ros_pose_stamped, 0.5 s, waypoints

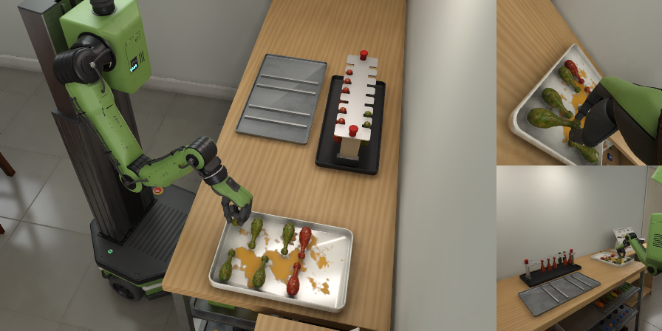R 575 -243 84, 5 -32 -95, 99 17 0, 7, tips 15 30 125, 16 61 125, 7 44 69, -10 40 61. Base. Camera 973 -944 1200, -30 60 -74, 90 44 -1
pose: {position: {x: 0.5754, y: -0.2433, z: 0.0841}, orientation: {x: 0.635, y: 0.755, z: -0.106, w: 0.125}}
gripper: {position: 0.0072}
thumb: {thumb_x: 0.0150, thumb_y: 0.0300, thumb_z: 0.1246}
index: {index_x: 0.0157, index_y: 0.0606, index_z: 0.1255}
middle: {middle_x: 0.0066, middle_y: 0.0438, middle_z: 0.0695}
ring: {ring_x: -0.0101, ring_y: 0.0402, ring_z: 0.0611}
base: {forward: 0.0000, left: 0.0000, turn_left: 0.000}

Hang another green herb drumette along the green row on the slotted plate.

pose: {position: {x: 0.5988, y: -0.2574, z: 0.1315}, orientation: {x: 0.622, y: 0.759, z: -0.117, w: 0.155}}
gripper: {position: 0.0000}
thumb: {thumb_x: 0.0162, thumb_y: 0.0441, thumb_z: 0.1201}
index: {index_x: 0.0177, index_y: 0.0487, index_z: 0.1215}
middle: {middle_x: 0.0067, middle_y: 0.0439, middle_z: 0.0638}
ring: {ring_x: -0.0102, ring_y: 0.0423, ring_z: 0.0569}
